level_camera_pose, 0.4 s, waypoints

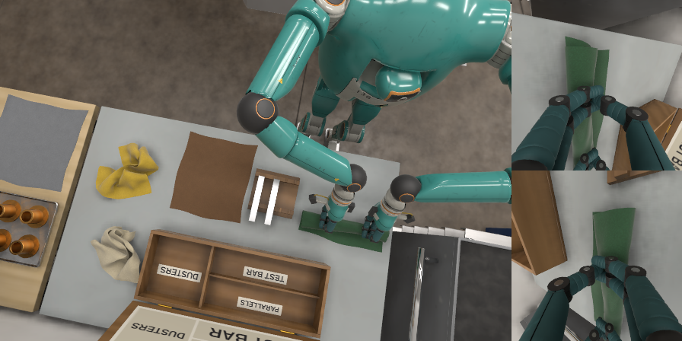R 223 916 -24, -11 83 -54, 17 55 82, 0, tips 0 1 143, 12 1 144, -12 1 144. L 358 918 -50, -11 83 -54, -18 -55 -82, 0, tips 0 1 143, 12 2 143, -12 3 145. Base. Camera 1804, 0 99 17, 100 0 0
R556729244489583446517555582000t500500500i500500500m500500500 L589729237489583446482445418000t500500500i500500500m500500500 B500500500

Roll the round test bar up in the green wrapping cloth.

R555729242487573433515568572000t500519488i500487492m500486492 L589730236486573433484432429000t500483491i500510494m500513493
